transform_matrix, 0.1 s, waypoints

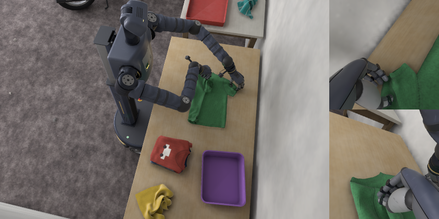R 451 182 842, 0 0 -100, 70 71 0, 0, tips 15 42 124, 22 52 126, 4 50 125, -13 51 122, -27 53 109. L 685 165 797, 4 -2 -100, -91 42 -4, 30, tips 14 -24 124, 21 -69 125, 4 -69 125, -13 -70 122, -28 -72 109. Base. Camera 469 -887 2382, -13 43 -89, 97 24 -2
right matrix: -0.712 0.702 0.001 0.451 0.702 0.712 -0.001 0.182 -0.001 0.000 -1.000 0.842; gripper: 0.000; thumb: 0.015 0.042 0.124; index: 0.022 0.052 0.126; middle: 0.004 0.050 0.125; ring: -0.013 0.051 0.122; little: -0.027 0.053 0.109
left matrix: -0.418 -0.908 0.041 0.685 -0.909 0.417 -0.018 0.165 -0.001 -0.045 -0.999 0.797; gripper: 0.030; thumb: 0.014 -0.024 0.124; index: 0.021 -0.069 0.125; middle: 0.004 -0.069 0.125; ring: -0.013 -0.070 0.122; little: -0.028 -0.072 0.109
base: 0.000 0.000 0.000

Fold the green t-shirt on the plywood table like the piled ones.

right matrix: -0.704 0.710 0.002 0.451 0.710 0.704 0.000 0.182 -0.001 0.001 -1.000 0.842; thumb: 0.015 0.046 0.123; index: 0.021 0.049 0.125; middle: 0.004 0.049 0.125
left matrix: -0.428 -0.903 0.038 0.684 -0.904 0.427 -0.022 0.166 0.004 -0.043 -0.999 0.790; thumb: 0.015 -0.024 0.124; middle: 0.004 -0.070 0.125; little: -0.028 -0.071 0.109
